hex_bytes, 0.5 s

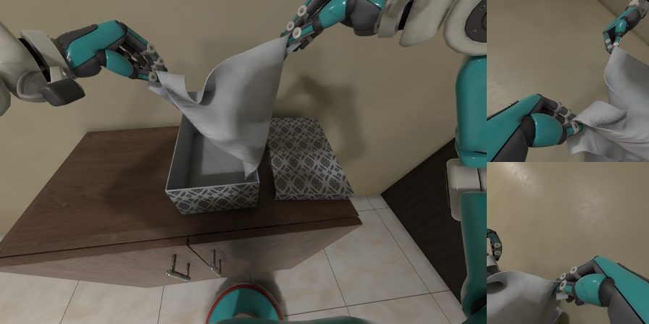R 59 55 250, -74 64 18, -24 -52 82, 0, tips 10 29 83, 14 34 83, 3 30 84, -8 28 80, -17 30 72. L -115 91 235, 49 72 48, -28 66 -70, 0, tips 11 -26 83, 13 -38 82, 2 -33 85, -8 -28 80, -18 -30 72. Head -6 50. Camera 377, 0 76 64, 100 0 0

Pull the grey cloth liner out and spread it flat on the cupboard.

BC99E893D6DC5C449BFE280080080080080080080080080080080080080080080050DA4B7307067ED640FFF800800800800800800800800800800800800800800800800800
